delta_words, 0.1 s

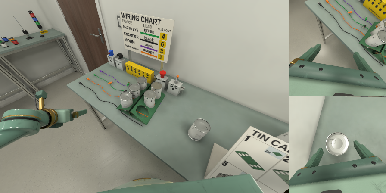R 812 473 137, 57 81 -15, -25 -1 -97, 98. L -349 429 284, 0 74 68, 100 0 0, 106. Base. Camera 1448, 0 75 66, 100 0 0

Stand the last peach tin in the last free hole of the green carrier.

R right 16 down 22 near 4 tipaway 0 close 2 L right 0 B500500500
